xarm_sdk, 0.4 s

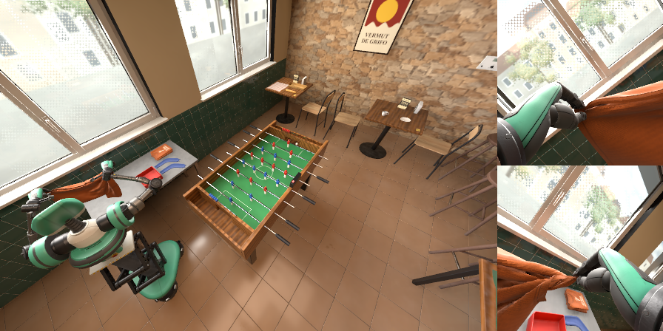R 547 -200 444, 64 0 -76, 76 0 64, 0, tips 10 45 124, 22 53 126, 4 52 127, -12 47 122, -27 49 109. L 542 226 441, 64 2 -77, -77 -3 -64, 1, tips 14 -41 124, 21 -56 127, 6 -58 126, -13 -48 122, -28 -49 110. Base. Camera -925 -700 1436, 58 -34 -74, -56 -83 -6
right.set_servo_cartesian([546.7, -199.8, 444.1, 139.9, 0.3, 90.1])
right.set_gripper_position(0)
right.move_thumb(10.1, 45.3, 123.9)
right.move_index(21.7, 53.4, 126.5)
right.move_middle(4.2, 52.3, 127.2)
right.move_ring(-12.3, 47.3, 122.0)
right.move_little(-27.1, 48.8, 109.1)
left.set_servo_cartesian([542.3, 226.1, 441.2, -140.5, 0.1, -88.0])
left.set_gripper_position(7)
left.move_thumb(13.9, -41.3, 124.2)
left.move_index(21.4, -55.9, 126.8)
left.move_middle(5.7, -58.3, 126.2)
left.move_ring(-12.7, -47.9, 122.1)
left.move_little(-28.0, -49.2, 109.6)
base.move(0.0, 0.0, 0.0)

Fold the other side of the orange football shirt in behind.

right.set_servo_cartesian([546.8, -199.7, 444.1, 139.9, 0.3, 90.1])
right.move_thumb(16.9, 64.2, 116.5)
right.move_index(19.5, 36.7, 120.3)
right.move_middle(4.7, 42.5, 122.0)
right.move_ring(-12.3, 47.2, 122.0)
right.move_little(-27.0, 48.8, 109.1)
left.set_servo_cartesian([542.3, 226.4, 441.2, -140.4, 0.1, -88.0])
left.set_gripper_position(0)
left.move_thumb(21.3, -81.6, 100.5)
left.move_index(18.9, -28.6, 113.6)
left.move_middle(5.0, -44.2, 119.2)
left.move_ring(-12.7, -47.8, 122.1)
left.move_little(-27.9, -49.1, 109.6)
base.move(-47.3, 84.7, -7.5)
